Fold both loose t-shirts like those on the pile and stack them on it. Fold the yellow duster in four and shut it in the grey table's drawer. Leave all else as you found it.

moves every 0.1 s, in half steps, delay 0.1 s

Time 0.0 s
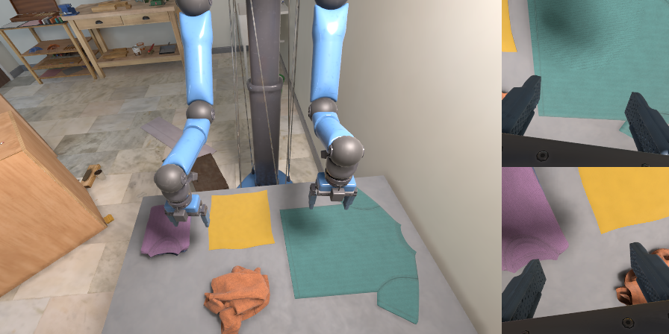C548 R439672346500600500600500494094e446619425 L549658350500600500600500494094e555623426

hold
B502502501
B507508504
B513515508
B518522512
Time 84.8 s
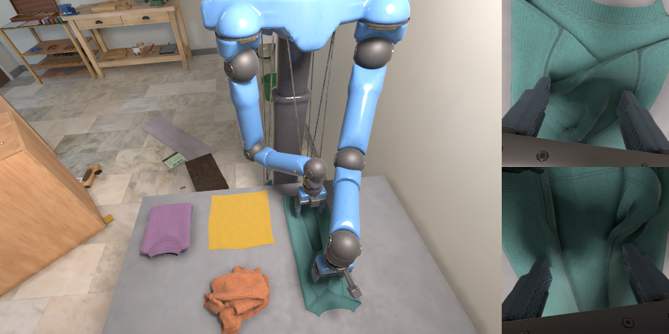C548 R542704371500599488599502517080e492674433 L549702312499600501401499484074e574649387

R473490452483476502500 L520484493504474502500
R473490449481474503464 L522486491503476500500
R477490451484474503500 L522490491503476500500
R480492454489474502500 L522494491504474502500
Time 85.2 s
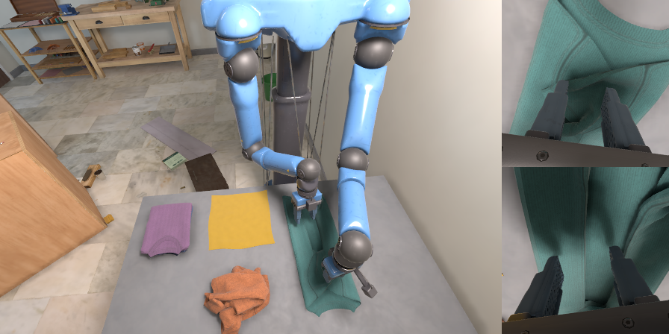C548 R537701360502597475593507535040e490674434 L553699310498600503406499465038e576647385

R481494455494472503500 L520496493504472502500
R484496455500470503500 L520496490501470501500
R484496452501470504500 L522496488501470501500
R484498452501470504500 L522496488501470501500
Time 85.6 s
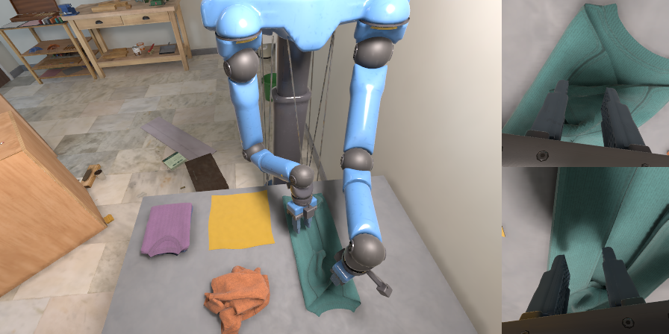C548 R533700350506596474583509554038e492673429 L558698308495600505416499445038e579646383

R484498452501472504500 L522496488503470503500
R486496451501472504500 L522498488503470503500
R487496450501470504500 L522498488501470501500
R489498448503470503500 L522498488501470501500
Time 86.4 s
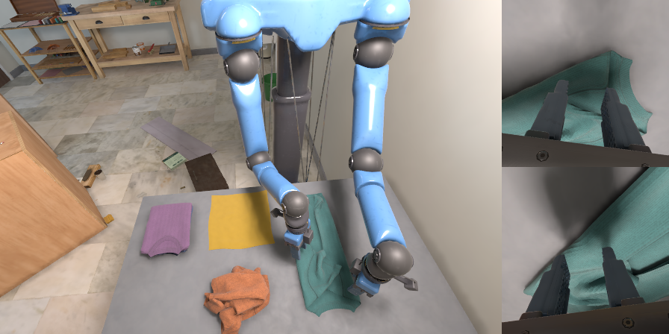C548 R528699327511597481550511586038e497668408 L567697302490599504450499413038e584643379

R499496445504472504500 L504500486504470502500
R503496444507472502500 L504498486504472499500
R505496442511472501500 L501498486504472499500
R505494442513474502500 L501500486504472499500
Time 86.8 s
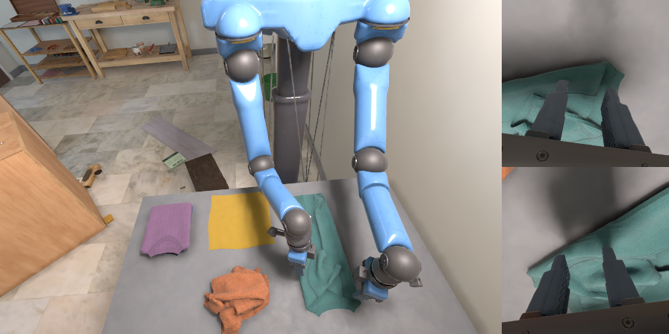C548 R528699315513598488529508595038e499660393 L568697300489599505470501404038e584639375

R506494441511474501500 L499498484504474499500
R505496439511472501500 L499500487506474500500
R505494439511474501500 L496500487506474500500
R507494442510476502500 L495500488504476499500
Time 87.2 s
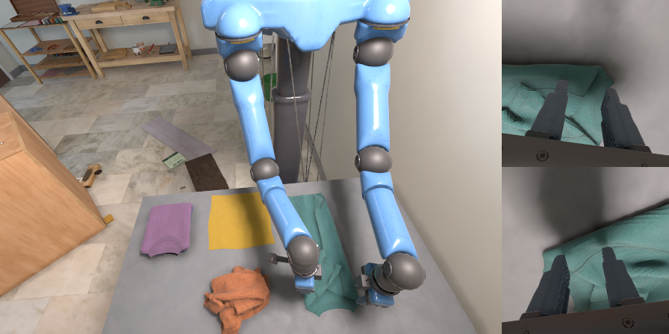C548 R529698301513599501509498600038e502646376 L567697296488599507491506401038e584633371

R507496451508480500500 L495498488504480499500
R506496462507484502500 L496498493503484500500
R503496479504490502500 L499498496500490500500
L500500500
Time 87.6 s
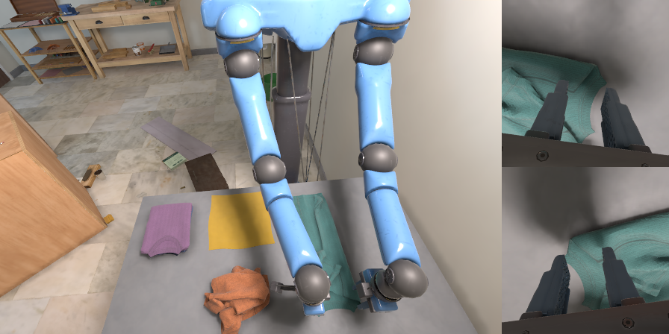C548 R531697291511599510494491599038e505627362 L567697294487599507506508400038e584628368

hold
L499498501500500500500
hold
R500506500e499510501 L500506500e499504499
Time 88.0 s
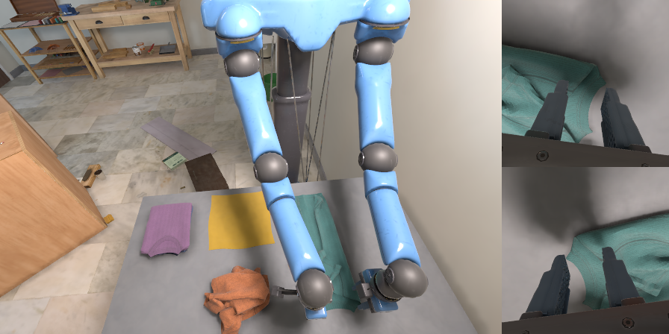C548 R531697291511599509494491599038e505627362 L566697294487599507506508401038e584628368

R500522500e500524500 L500522500e499520499
R500536500e500538500 L500536500e500536500
R501542499e500542500 L500542500e500542500
R501540499e500542500 L500540500e500542500
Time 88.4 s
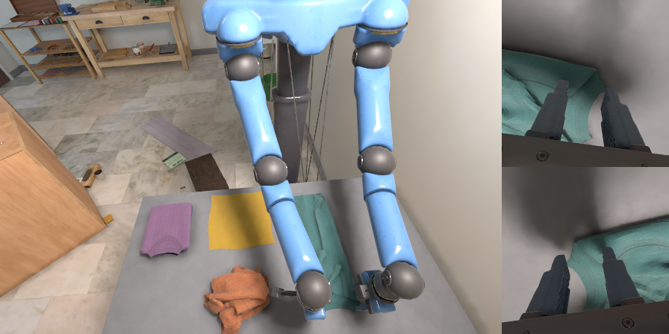C548 R531703291511599509494491599038e505634362 L566703294487599507506508401038e584635368

R500528500e499534501 L500528500e500532500
R500512503e499518501 L500512500e500516500
hold
hold
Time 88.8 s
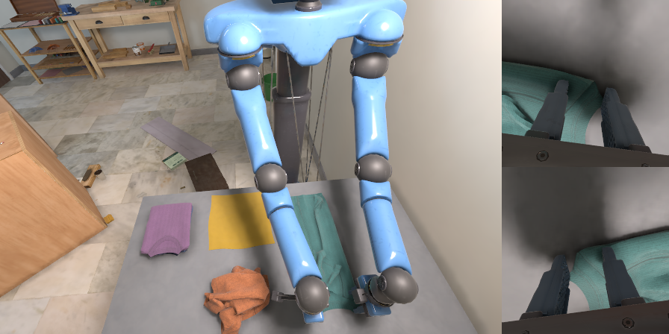C548 R531708291511599509494491599038e505638363 L566708294487599507506508401038e584639368

R500500500
hold
hold
R500502500 L500502500
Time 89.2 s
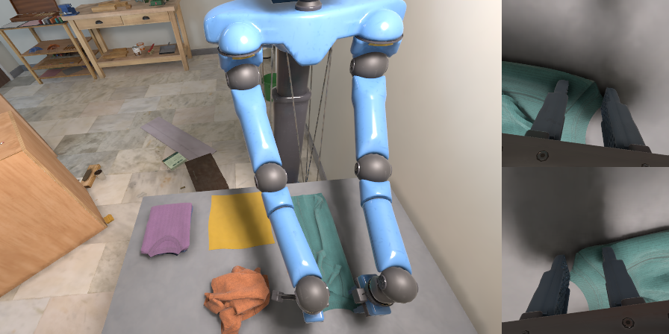C548 R531708291511599509494491599038e505638362 L566708294487599507506508401038e584639368

R500504503 L500504503
L500506503
R500502500 L500506500
R500502500 L500506500
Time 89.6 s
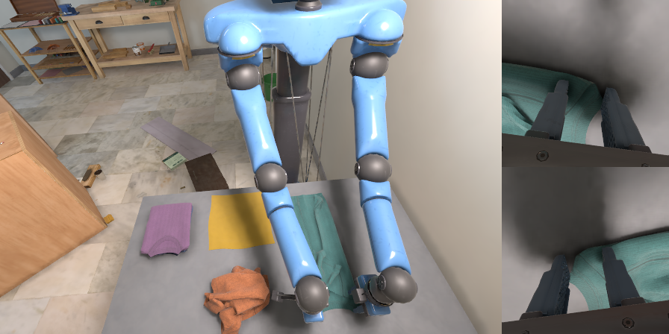C548 R531709291511599509494491599038e505638362 L566709294487599507506508401038e584639368

R500504500 L500506500
L500508500
R500502500 L500508500
R500504500
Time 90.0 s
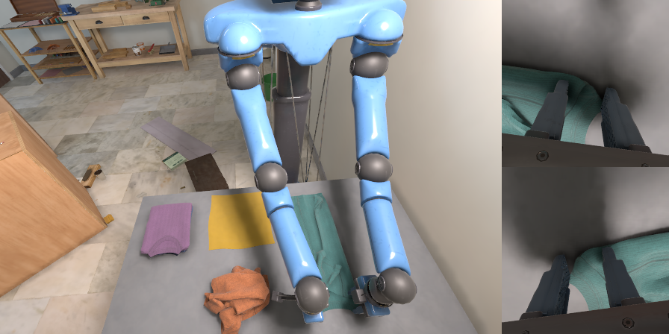C548 R531709291511599509494491599038e505637362 L566710294487599507506508401038e584637367

L500506500500500500497
R500504497 L500508500500500500496
R500504500500500500495 L500508503500500500492
R500504503
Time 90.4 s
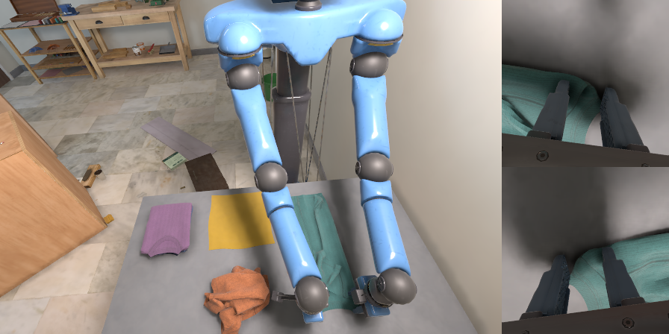C548 R531710291511599509494491599038e505637362 L566710294487599508506509401031e584637367

R500504503500500500490 L501508504500500500496
R500506506 L500508506
R500506506500500500490 L500508506500500500493
R500506506500500500490 L500508508
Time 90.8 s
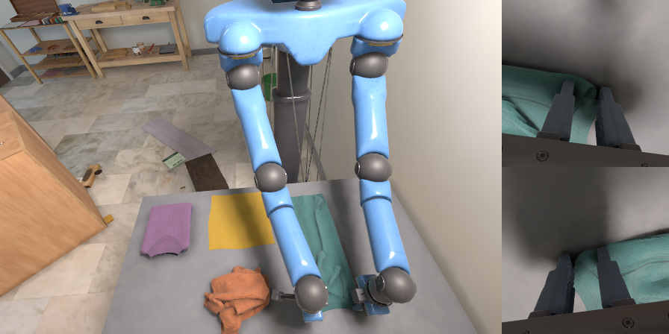C548 R531710292511599509494492599021e505640363 L566710295488599508506509401021e584639368

R500506506500500500497 L500508506500500500495
R500506506 L500508506
R500508506501500499494 L500510506500500500495
R501508507 L500508508
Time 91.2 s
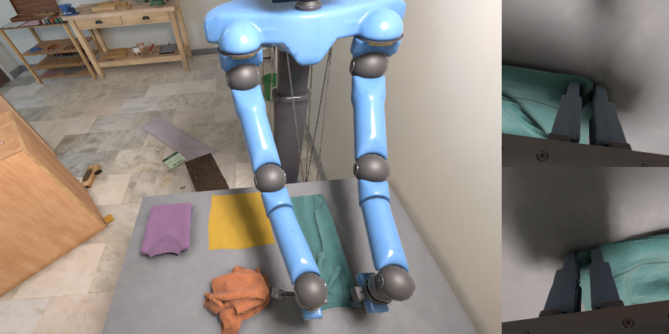C548 R531710293511599509494492599011e505642365 L566710296488599508506508401011e584642370

R498508507500500500496 L500508508500500500496
R498506507 L501510507
R500508506 L501510507
R500508508 L500508508
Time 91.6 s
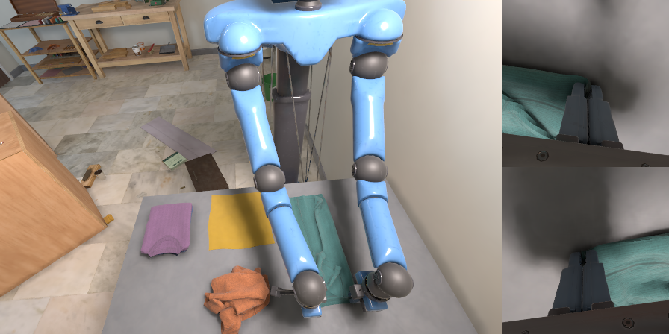C548 R531710294512599508494492600005e504645366 L566710297488599507506508400006e584645372

R500508508 L500508508
L501510507501500501490
hold
L501508504
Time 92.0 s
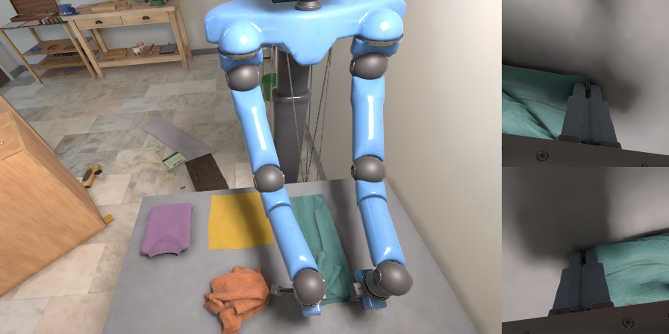C548 R531710295512599508494492600005e504646367 L566710298487599507506508400003e584646373

hold
L501508501
hold
L501510501
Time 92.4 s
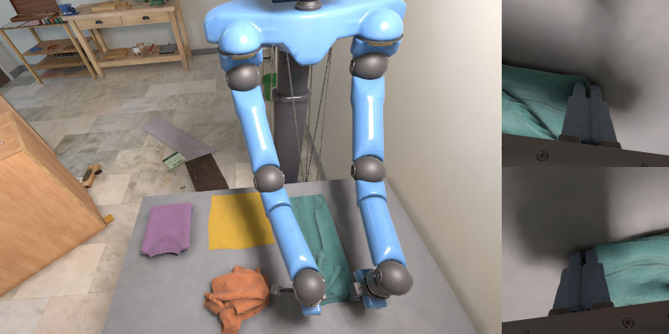C548 R531710295512599508494492600005e504646367 L566710298487599507506508401003e584646373

hold
hold
R498496507497500500500 L501498504496500498500
R498482513493500501500 L501484510490500498500
R497466521486500502500 L499466520485500498500
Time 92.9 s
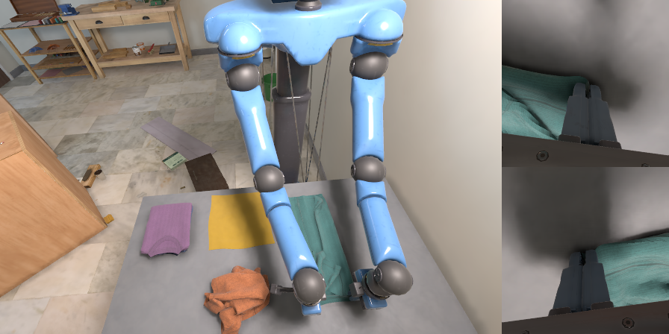C548 R530709296512599507494494600004e504651371 L566709298488599505506506400003e584651376

R498452528480498499500 L500452527480500499500
R498448537477498499500 L500450535477500499500
R495450539477500499500 L498450540477500499500
R495452539477500499500 L498452540477500499500
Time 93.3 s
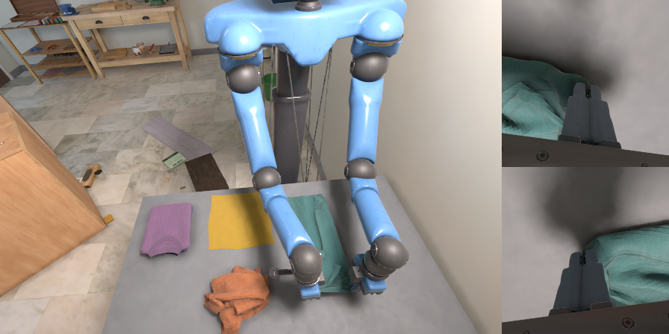C548 R530697303513599489494511599004e502664383 L566698306489599487506488401003e584663388

R497454538477500499500 L498454540477500499500
R498454540477500499500 L498456540477500499500
R498454542477500499500 L496456541477500499500
R496456544477500499500 L496456544477500499500
